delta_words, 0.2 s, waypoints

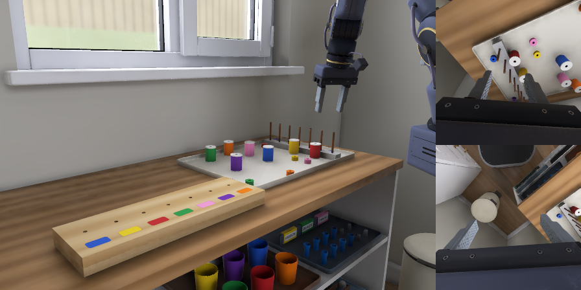R 602 -2 954, 0 100 0, -100 0 -8, 110. L 320 129 1009, -6 98 21, -97 0 -24, 57. Base. Camera 289, 0 23 97, 100 0 0

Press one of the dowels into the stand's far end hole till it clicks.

R tipaway 0 L right 20 down 18 away 11 tipaway 2 ccw 2 close 35 B500500500
